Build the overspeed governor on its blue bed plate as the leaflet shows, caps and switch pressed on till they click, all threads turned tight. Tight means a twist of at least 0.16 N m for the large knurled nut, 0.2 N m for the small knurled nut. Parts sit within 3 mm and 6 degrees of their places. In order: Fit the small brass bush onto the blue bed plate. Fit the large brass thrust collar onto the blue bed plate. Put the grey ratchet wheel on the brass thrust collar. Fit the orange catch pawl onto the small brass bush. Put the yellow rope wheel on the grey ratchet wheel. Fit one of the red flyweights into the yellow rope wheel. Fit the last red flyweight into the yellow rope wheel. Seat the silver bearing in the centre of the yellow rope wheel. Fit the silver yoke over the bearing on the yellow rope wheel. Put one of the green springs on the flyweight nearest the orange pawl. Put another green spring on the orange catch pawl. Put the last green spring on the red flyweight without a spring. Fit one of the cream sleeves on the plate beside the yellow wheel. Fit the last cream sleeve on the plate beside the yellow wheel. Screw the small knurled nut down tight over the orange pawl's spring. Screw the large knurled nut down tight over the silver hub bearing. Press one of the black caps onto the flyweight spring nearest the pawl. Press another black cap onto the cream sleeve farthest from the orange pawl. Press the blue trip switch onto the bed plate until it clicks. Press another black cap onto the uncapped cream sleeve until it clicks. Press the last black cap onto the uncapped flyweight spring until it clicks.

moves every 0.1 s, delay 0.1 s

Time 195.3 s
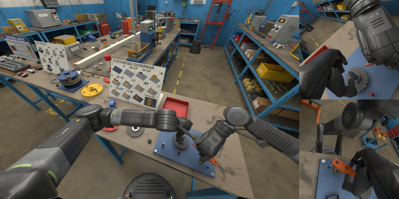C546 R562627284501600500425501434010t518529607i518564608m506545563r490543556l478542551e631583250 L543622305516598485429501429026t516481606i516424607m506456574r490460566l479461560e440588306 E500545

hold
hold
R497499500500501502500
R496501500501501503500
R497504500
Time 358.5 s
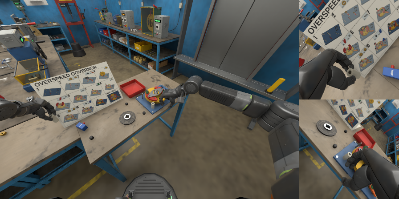C546 R526620354499600502414499551030t515524625i524569625m506569625r490541565l478540558e609569296 L372611324499600501537501407016t515470624i523439625m506439626r490458556l478458551e364561223 E500545

R500500501r500500501 L572501517499504500500
Rl501499501 L572500516499504499500
L573499515500503499500
L574498516500503499500e515476563
L573498516500503500500e523476567
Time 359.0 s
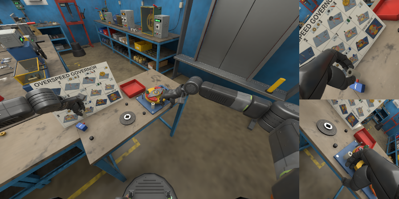C546 R526620353500600501414499551030t515524625i524569625m506569625r490541566l479539560e610569295 L408612333500600500531500405016t515470624i523439625m506439626r490458556l478458551e365551245 E500545

L572499517500503500500e532479569
L572499518500503500500e537484566
L569499524500503500500e543487563
L564498532500503500500e549490558
L559499542501503499500e552495552
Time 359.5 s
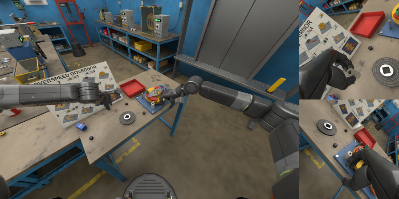C546 R526620353500600501414499551030t515524625i524569625m506569625r490541566l479539560e609569294 L443611344499600500526500403016t515470624i523439625m506439626r490458556l478458551e381541279 E500545

L553499549501503499500e551501544
L549499553501503499500e554503539
L546499555500503500500
L546498555
L545500554501502500500
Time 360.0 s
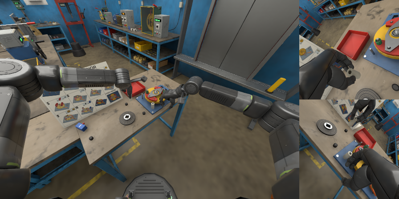C546 R526620353500600501414499551030t515524625i524569625m506569625r490541566l479539560e609569294 L469612370499600499521499402016t515470624i523439625m506439626r490458556l478458551e407540302 E500545

L539505548
L529512537502502500500e547517513
L517514523
L506507510
L498501503501500499500
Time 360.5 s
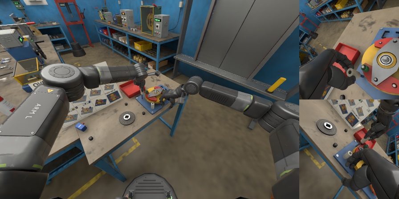C546 R526620353499600501414499551030t515524625i524569625m506569625r490541566l479539560e609569294 L485617389499600500519500402016t515470624i523439625m506439626r490458556l478458551e432548311 E500545

L496498500
hold
hold
hold
L498499499t499487496m500509496r499499499
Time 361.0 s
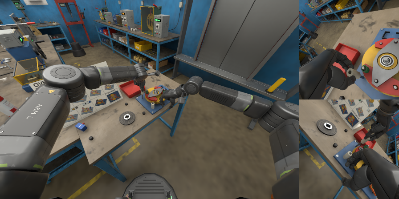C546 R526620353500600501414499551030t515524625i524569625m506569625r490541566l479539560e609569294 L485617390500600500519500402016t515470624i523439625m506439626r490458556l478458551e433549311 E500545

R498499498 L496499499
hold
hold
hold
L499499499501500501500
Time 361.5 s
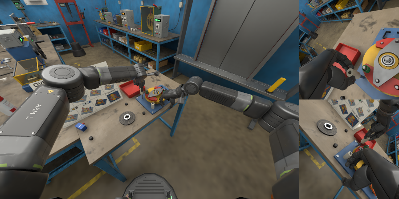C546 R526620353499600501414499551030t515524625i524569625m506569625r490541566l479539560e609569294 L484617390500600500519500402016t514470624i523439625m506439626r489457556l478458551e432549311 E500545

L500500499502500502500
L500501499
L500502499
L499504499
L499505499
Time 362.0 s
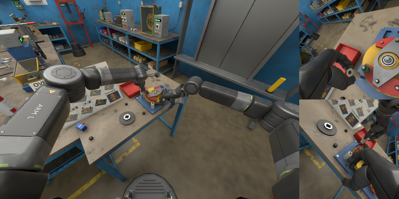C546 R526620353499600501414499551030t515524625i524569625m506569625r490541566l479539560e609569294 L484618390498600502519502402016t514470624i523439625m506439626r489457556l478458551e433549311 E500545

L498509499
L499514498
L499519498
L499521499
L498519499
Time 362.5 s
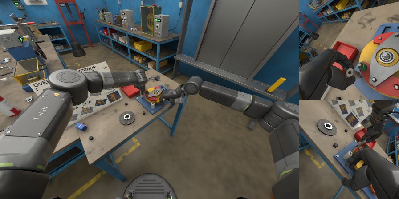C546 R526620353499600501414499551030t515524625i524569625m506569625r490541566l479539560e609569294 L484625390498600502519502402016t514470624i523439625m506439626r489457556l478458551e434553312 E500545

L499517499
L499511499
L499505498
L499501498
hold
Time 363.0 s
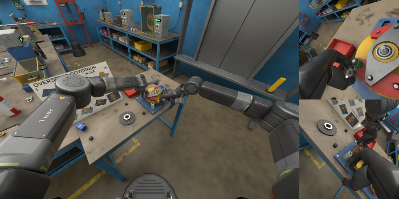C546 R526620353499600501414499551030t515524625i524569625m506569625r490541566l479539560e609569294 L484631390498600502519502402016t514470624i523439625m506439625r489457556l478458551e435558312 E500545

L499500499t501486496i500505498
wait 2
L499499499t500493498i499502499m500504498
Lt499500500i499500500m500500501
Lt500501500i500499500m500499500
L499498499t500501500i500498500m500498500
L499493499t500502500i500498500m500498499e501493500
L500486499t500502500i500497500m500497500
L500479498t500505500i500494500m500493500r500501504l500501503
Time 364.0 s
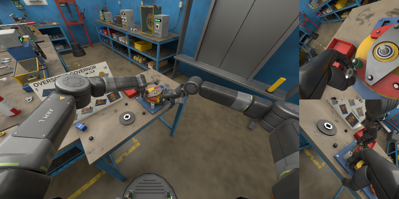C546 R526620353499600501414499551030t515524625i524569625m506569625r490541566l479539560e609569294 L483631390498600502519502402021t514473624i524437625m506437626r489457556l478458551e435557312 E500545

L500474497500502500500t501502500m500494500
L502467495500506500500t501501500r500502507l501502506
L504463491500510499500l500501503
L506457487499516499500r500499503e482475495
R499499499 L508451484499520500500r500500502l500500502
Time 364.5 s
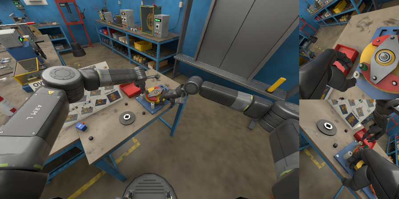C546 R526620353499600501414499551030t515524625i524569625m506569625r490541566l479539560e609569294 L485617388498600502512502401030t515476624i524431625m506430625r490459563l478460556e431549311 E500545

L510445482499524500500r500500502
L511445481498525500500r500501503
L509455483498521499500r500501501l501500501
L508470486499515499500r500501501l501500501e493488495
L505486491
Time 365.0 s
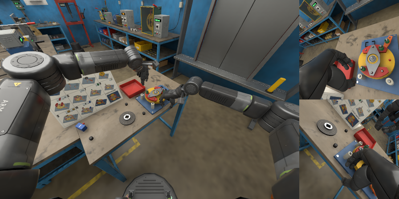C546 R526621353499600501414499551030t515524625i524569625m506569625r490541566l479539560e609569294 L490592380499600501474500404030t515476624i524431625m506430625r490460566l478460558e422537307 E500545

L501494496
Ll500501501
L499499499500500500500
hold
L493498493500501500500
L481495482
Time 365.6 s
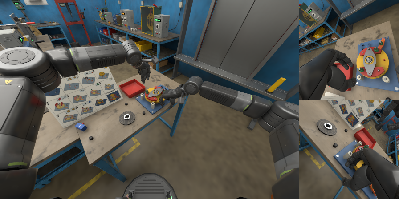C546 R526620353499600501414499551030t515524625i524569625m506569625r490541566l479539560e609569294 L492589378500600500468500405030t515476624i524431625m506430625r490460566l478461560e421535306 E500545

L473498476500502500500
L473508477
L482514485
L492509493
hold
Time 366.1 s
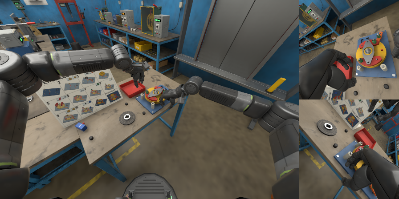C546 R526620353500600501414499551030t515524625i524569625m506569625r490541566l479539560e609569294 L482591370500600500466500406030t515476624i524431625m506430625r490460566l478461560e409536302 E500545

L501499499
hold
L499499498500501500500
B499506504
B496516511
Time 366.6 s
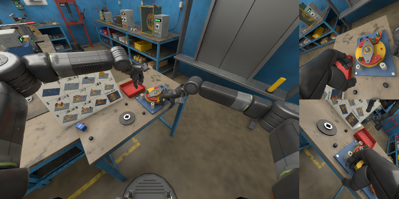C546 R526620353499600501414499551030t515524625i524569625m506569625r490541566l479539560e609569294 L482592369499600500465500406030t515476624i524431625m506430625r490460566l478461560e408536301 E500545

B493527520
R493498498500500499500 L493498498 B491537527
B488547534
B486555540
B484560544
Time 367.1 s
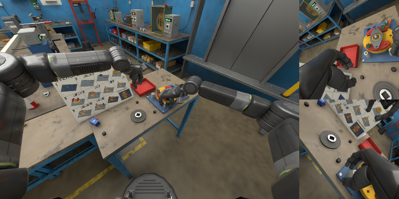C546 R524620353499600501414499551030t515524625i524569625m506569625r490541566l479539560e607569294 L480592369499600500465500406030t515476624i524431625m506430625r490460566l478461560e405536300 E500545

R501498498 B484563545
B483563546
B484561545
B484558543
B486552538
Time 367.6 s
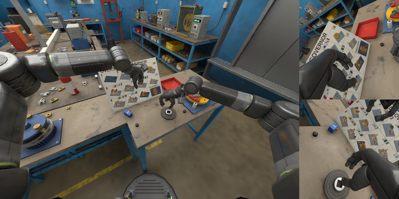C546 R526620353500600501414499551030t515524625i524569625m506569625r490541566l479539560e610569294 L482592369500600500465500406030t515476624i524431625m506430625r490460566l478461560e408536301 E500545

B489545532
B492535525
B494525518
B497513510
B500507505
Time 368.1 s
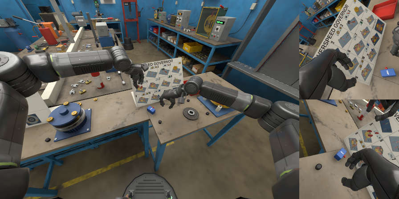C546 R527620353500600501414500551030t515524625i524569625m506569625r490541566l479539560e611569294 L483592370500600500465500406030t515476624i524431625m506430625r490460566l478461560e410536302 E500545

B503510507
B507520514
B511531522
B513542528
B515551534
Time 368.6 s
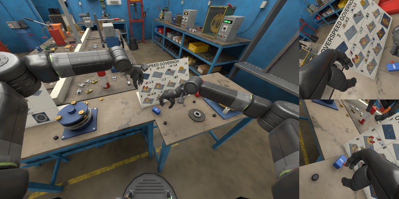C546 R524620353499600501414499551030t515524625i524569625m506569625r490541566l479539560e605569295 L480591370499600500465500406030t515476624i524431625m506430625r490460566l478461560e405536302 E500545

B517557538
B518561542
B519564543
B519564544
B518563543
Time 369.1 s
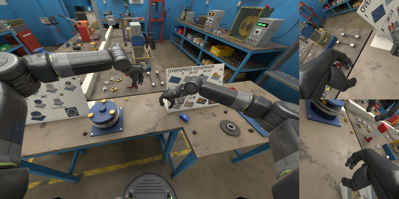C546 R526620353500600501414499551030t515524625i524569625m506569625r490541566l479539560e609569294 L481592369499600500465500406030t515476624i524431625m506430625r490460566l478461560e408536301 E500545

B517560541
B516554537
B515547533
B512537526
B509528519
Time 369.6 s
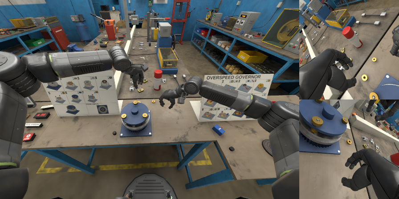C546 R526620352500600501414500551030t515524625i524569625m506569625r490541566l479539560e609569295 L482592369500600500465500406030t515476624i524431625m506430625r490460566l478461560e407536300 E500545

B505518511
R503499498
hold
hold
hold
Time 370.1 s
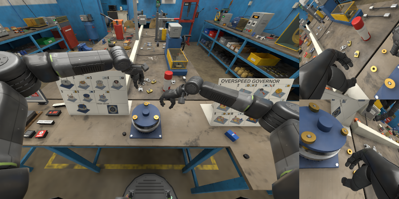C546 R526620353500600501414500551030t515524625i524569625m506569625r490541566l479539560e611569294 L482592369500600500465500406030t515476624i524431625m506430625r490460566l478461560e409536301 E500545

hold
hold
hold
hold
hold
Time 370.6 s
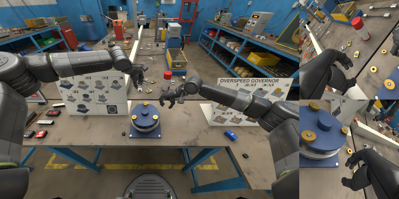C546 R526620353500600501414499551030t515524625i524569625m506569625r490541566l479539560e609569294 L482592369500600500465500406030t515476624i524431625m506430625r490460566l478461560e408536301 E500545

hold
R500499502i500501500m500501500
R498500516t500498499i500503500m500503500
R496502533
R494510550500499500500t500498500
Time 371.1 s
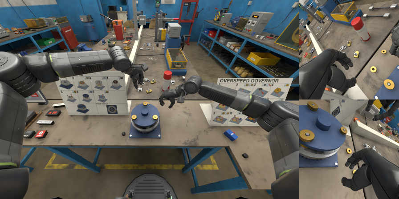C546 R526620355500600501414499551032t515523625i524570625m506571625r490541566l479539560e608569295 L482592369500600500465500406030t515476624i524431625m506430625r490460566l478461560e408536301 E500545

R494520557
R495527546500499500500
R497526530
R500517513
R500505503501500499500
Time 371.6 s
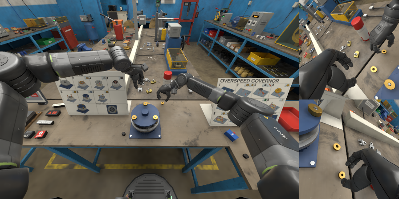C546 R523630378500600499413500550035t515521624i524572625m506572625r490541566l479539560e590575304 L482592369500600500465500406030t515476624i524431625m506430625r490460566l478461560e408536301 E500545

hold
hold
hold
R500506500
R501513499
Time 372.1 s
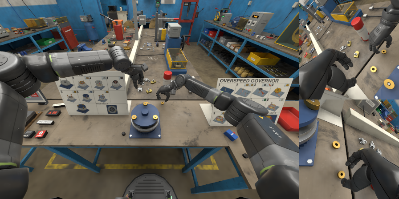C546 R523632379500600500413500550035t515521624i524572625m506572625r490541566l479539560e588576305 L482592369500600500465500406030t515476624i524431625m506430625r490460566l478461560e408536301 E500545

R501517498e497507499
R501515499e496505500
R500512499
R500509499t500503500i500498500m500498500
R500505499t500506500i500496500m500496500
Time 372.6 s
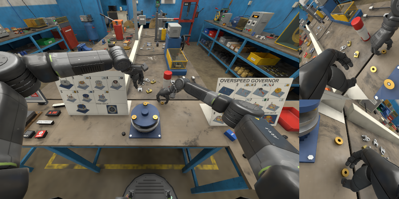C546 R523639379500600500413500550035t515521624i524572625m506572625r490541566l479539560e586579305 L482592369500600500465500406030t515476624i524431625m506430625r490460566l478461560e408536301 E500545

R500503499m500496500
Rt500505500i500496500m500496500
Rt500504500i500496500m500496500
Rt500505500i500496500m500496500
Rt500505500i500496500m500496500
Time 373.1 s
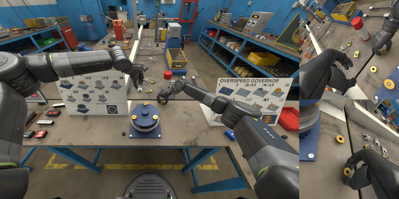C546 R523641379500600500413500550023t515528625i524566625m506567625r490541566l479539560e586580305 L482592369500600500465500406030t515476624i524431625m506430625r490460566l478461560e408536301 E500545

Rt500500499i500501500m500496500
R500499499500500501500t500502499i500499500m499500500
Rt500508498i499497499m500498499r500500499l500500499
Rt501514497i499494499m500496498r500500497l500500497
Rt501512497l501500497
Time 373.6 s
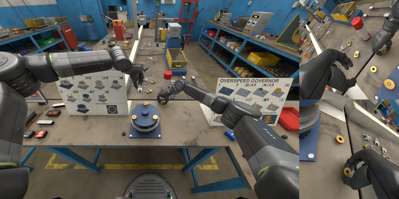C546 R523641379500600500413500550020t515529624i524565625m506564625r490541566l479539560e586580305 L482592369500600500465500406030t515476624i524431625m506430625r490460566l478461560e408536301 E500545

Rr500500497
Ri499494498m500495498r500500497l501501497
hold
Rt500511497r500500497l500500498
Ri499494498r499500497l500500498
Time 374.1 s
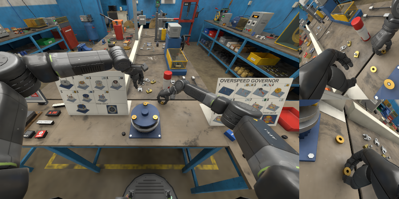C546 R523641379500600500413500550019t516531624i524565625m506564625r491540561l480540555e586580305 L482592369500600500465500406030t515476624i524431625m506430625r490460566l478461560e408536301 E500545

Rt500512497l500500498
Rr500501497l500501498
Ri499493499r500501498
Rm500494498l500501499
R499498499t501513496i499493498r500501499l500501499
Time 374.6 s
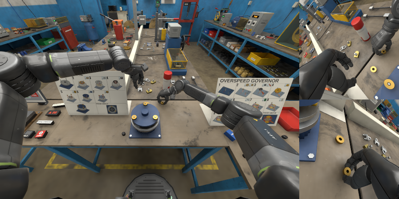C546 R523641379500600500413500550018t515531624i524565625m506564625r490541557l479540552e586580305 L482592369500600500465500406030t515476624i524431625m506430625r490460566l478461560e408536301 E500545

R499494499
R500489498i499493498r500501499l500501499
R500483496501502500500t501514496r499501499
R498478494501503500500 L501501499t500503500i500497500m500497500
R496474490500506500500 L506514501500504500500t500507500i500493500m500493500
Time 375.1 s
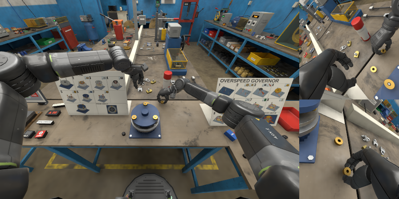C546 R523638379499600500414499550018t515531624i524565625m507564625r490542556l478542551e588579304 L482592369500600500465500406030t515476624i524431625m506430625r490460566l478461560e408536301 E500545

R493470485499508500500 L513530505500508500500
R492467481500511500500 L518547508500514500500
R490462479500513500500e516476497 L521557509500519500500e519535512
R489458476500516500500 L520561508500521500500e521539512
R487454473499518500500 L518559508501520499500e521539509
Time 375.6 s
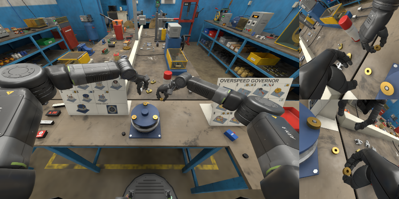C546 R520623372500600501423499563018t515531624i524565625m507564625r490542556l478542551e596570303 L488609372499600499449499414043t515482624i524424625m506423625r490460566l478461560e413546305 E500545

R486451470499519500500 L513550505501515499500
R485451469499518500500 L508538503501510499500
R487465473500514500500 L503519501
R489481478500510500500
R494493487
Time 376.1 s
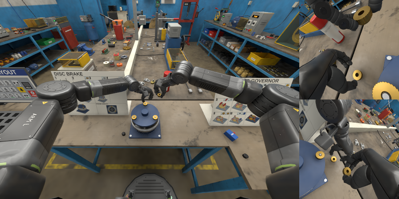C546 R514601358500600501445499583018t515531624i524565625m507564625r490542556l478542551e599558303 L494632375500600499430500428044t515482624i524424625m506423625r490460566l478461560e421562308 E500545

hold
R500499499
hold
hold
hold
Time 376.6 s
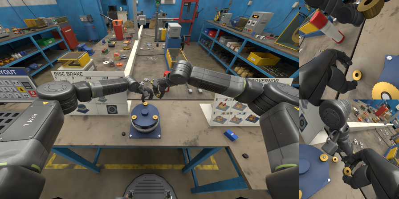C546 R512600355500600500448500585018t515531624i524565625m507564625r490542556l478542551e598558303 L494632376500600500430500428044t515482624i524424625m506423625r490460566l478461560e421562308 E500545

hold
R499498498 L500499498
hold
L500498498
R499499499
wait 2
L500507499
L500514499
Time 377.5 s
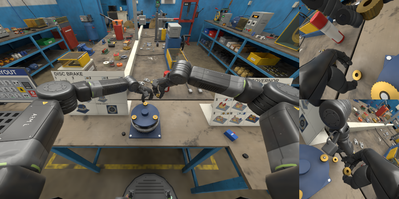C546 R512599355500600500448500585018t515531624i524565625m507564625r490542556l478542551e598557303 L494632375500600500430500428044t515482624i524424625m506423625r490460566l478461560e421562308 E500545

L499518498
L499516499
L499513499
Rt502513496i499492497m499493497r500501500 L500509499t500496500i500502500m500503500
L499505499t500494500i500504500m500505500
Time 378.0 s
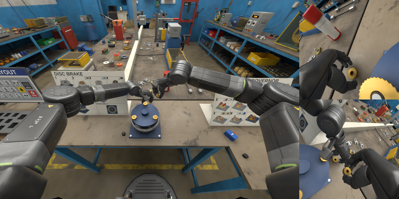C546 R512599355500600500448500585018t515531624i524565625m507564625r490542556l478542551e598557303 L494640375500600500430500428044t515482624i524424625m506423625r490460566l478461560e422567308 E500545

L500503498i500504500m500505500
Lt500495500i500504500m500505500
L500500499t500496500i500504500m500505500
Lt500496500i500504500m500505500
Lt500501500i500504500m500502500
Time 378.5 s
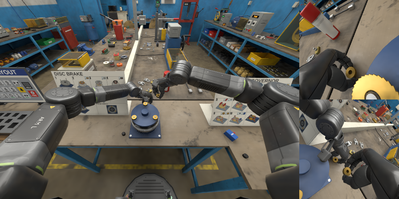C546 R512599355500600500448500585018t516531624i524565625m506563624r490543556l478542551e598557303 L494641375500600500430500428030t515475624i524430625m506430626r490460566l478461560e422568308 E500545

Lt500499499i500499500
Lt501493499i499501500m500504499r500499499l501499499
Rt500514496i499493498 Lt501486497i499503499m500506498r500500497l501500497
Lt501484496i499506498m500507497l501500497
Lt501486496r500500497l501500497
L500496499i499507499m500508497r500500497l501499497
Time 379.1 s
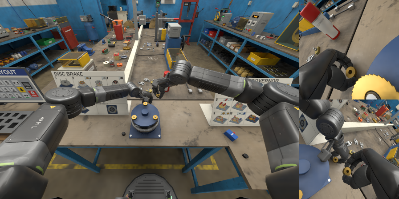C546 R512599355500600500448500585018t516531624i524565625m506563624r490543556l478542551e598557303 L494642375500600500430500428027t515474624i523431625m506432626r490460564l479461557e423568308 E500545

L500491499r500500497
L500484499t500487497r500500497l500500498
L499479499r500499497l500500498
L499474499e498484502
L500469498
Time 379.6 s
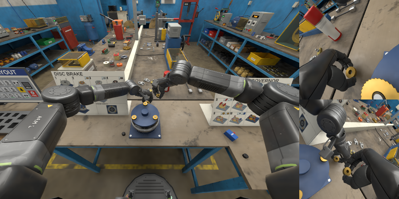C546 R512599355500600500448500585018t516531624i524565625m506563624r490543556l478542551e598557303 L494637375500600500430500428027t515474624i523431625m506433625r490460560l479460553e421565308 E500545

L500463498t501486497r500499498l500499499
L500459498
L500453499
Re500500500 L500448499r500499499l500499499e498473499
L500450499
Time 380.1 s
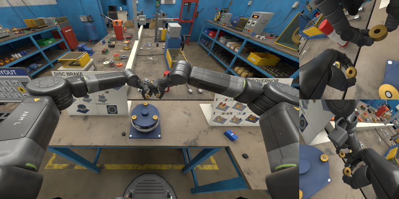C546 R512600355500600500448500585018t516531624i524565625m506563624r490543556l478542551e598558303 L494619375500600500430500428027t515474624i523431625m506433625r490459557l478459552e418555308 E500545

L500457499
L500471499i500507498m500507498r499499499
L500486499
L499496499
hold
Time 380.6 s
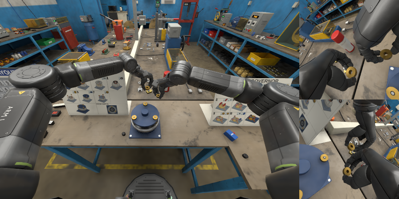C546 R512600355500600500448500585018t516531624i524565625m506563624r490543556l478542551e598558303 L494601375500600500430500428026t515474624i524432625m506433625r490457556l478458551e418547307 E500545

hold
B499498499
Rt499513496m500494498 B497493497
B493485493
B490476488
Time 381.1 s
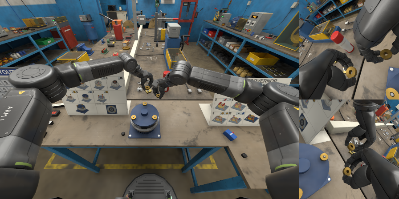C546 R512600355500600500448500585018t515531624i524565625m506563625r490543556l478542551e599558303 L495601375501600500430500428026t515474624i524432625m506433625r490457556l478458551e418547307 E500545

B486467484
B482460481
B479453477
L500498498500500501500 B477448474
B474443472
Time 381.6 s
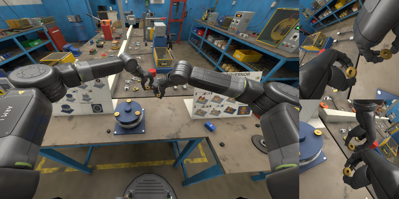C546 R513600354500600500448500585018t514531624i524564625m506563625r490543556l478542551e596558305 L495601375500600500430500428026t515474624i524432625m506433625r490457556l478458551e415546307 E500545

L501499499 B472440471
Rt502513496 B472437470
B471435468
B470435468
B470435468
